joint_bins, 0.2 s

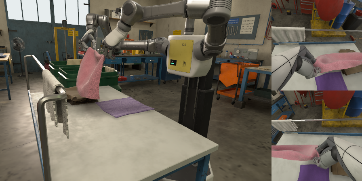R joints 69 57 -35 99 91 -88 79, 682 -188 1171, -30 61 -73, 88 -11 -46, 0, tips 19 50 132, 25 60 135, 7 59 134, -11 55 131. L joints 104 59 -87 100 108 -55 87, 681 57 1172, -30 -61 -74, -89 -11 45, 0, tips 18 -48 132, 19 -62 135, 7 -62 135, -11 -56 132. Torso joints 719. Base. Camera 1075 895 1236, -53 -81 -26, -84 54 4

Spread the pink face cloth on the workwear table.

127 128 128 127 128 128 127 0 128 128 128 128 128 128 128 128 128 128 128 128 128 126 128 127 128 128 128 0 128 128 128 128 128 128 128 128 128 128 128 128 128 127 161 128
